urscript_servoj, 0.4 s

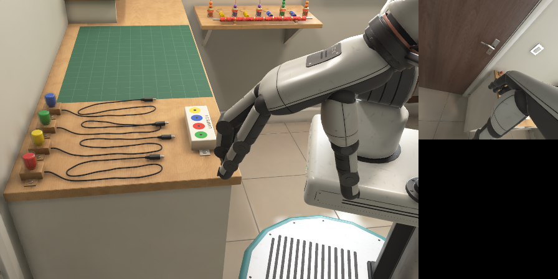R joints -84 -3 108 -64 89 68, 239 448 226, 0 0 -100, 100 0 0, 136, tips 21 -16 175, 30 148 177, 6 149 178, -18 150 173, -40 147 146. Torso joints 408. Base. Camera 253 867 562, 18 -80 -57, -97 -25 4
servoj([-1.4626, -0.0517, 1.8771, -1.1255, 1.5530, 1.1842])
rq_move(0)
set_thumb([0.021, -0.016, 0.175])
set_index([0.030, 0.148, 0.177])
set_middle([0.006, 0.149, 0.178])
set_ring([-0.018, 0.150, 0.173])
set_little([-0.040, 0.147, 0.146])
set_torso([0.408])
set_base([0.000, 0.000, 0.0000])

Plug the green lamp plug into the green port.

rq_move(15)
set_thumb([0.021, -0.015, 0.175])
set_index([0.026, 0.148, 0.177])
set_middle([0.006, 0.106, 0.169])
set_ring([-0.018, 0.115, 0.173])
set_little([-0.039, 0.133, 0.152])
